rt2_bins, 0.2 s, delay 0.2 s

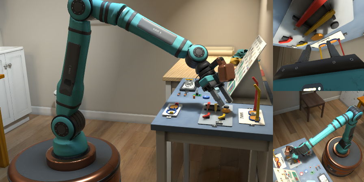R 791 260 51, 65 -6 -76, 9 100 0, 54. Camera 1307 -836 432, -65 71 -27, 74 67 -3

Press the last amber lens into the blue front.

0 128 128 128 128 128 128 130
